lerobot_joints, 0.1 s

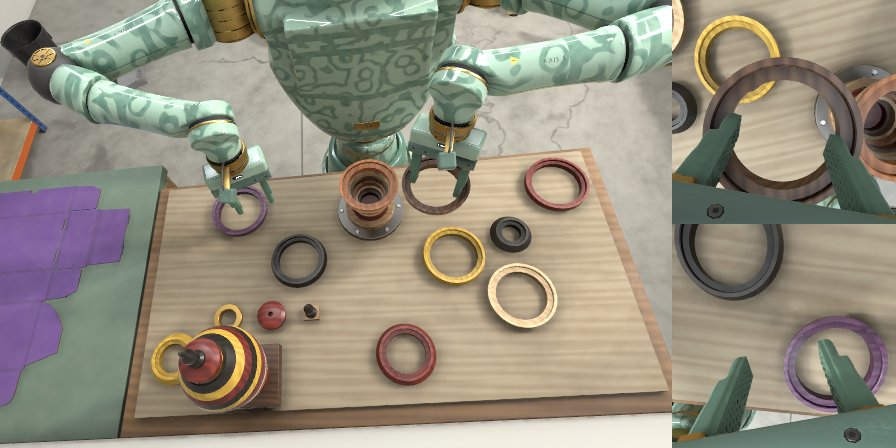R joints 108 66 -104 138 112 -95 84, 365 -244 977, 12 5 -99, 30 -95 -1, 55. L joints 111 39 -95 129 119 -97 91, 396 109 1037, 19 -9 -98, -48 -88 -1, 69. Torso joints 316. Base. Camera 771 -21 1679, -43 -8 -90, 5 99 -11
{"right_j1.pos": 108.2, "right_j2.pos": 66.2, "right_j3.pos": -104.3, "right_j4.pos": 138.2, "right_j5.pos": 111.6, "right_j6.pos": -94.5, "right_j7.pos": 83.6, "right_grip.pos": 50, "left_j1.pos": 111.5, "left_j2.pos": 38.9, "left_j3.pos": -95.0, "left_j4.pos": 129.1, "left_j5.pos": 118.9, "left_j6.pos": -97.0, "left_j7.pos": 91.1, "left_grip.pos": 63, "t1.pos": 316.5, "forward.pos": 0.0, "left.pos": 0.0, "turn_left.pos": 0.0}

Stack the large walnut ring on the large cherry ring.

{"right_j1.pos": 104.4, "right_j2.pos": 73.2, "right_j3.pos": -106.1, "right_j4.pos": 139.6, "right_j5.pos": 106.0, "right_j6.pos": -93.2, "right_j7.pos": 81.3, "right_grip.pos": 50, "left_j1.pos": 112.3, "left_j2.pos": 28.9, "left_j3.pos": -94.8, "left_j4.pos": 127.3, "left_j5.pos": 118.5, "left_j6.pos": -95.2, "left_j7.pos": 95.8, "left_grip.pos": 66, "t1.pos": 316.5, "forward.pos": -0.2, "left.pos": -0.1, "turn_left.pos": 0.0}
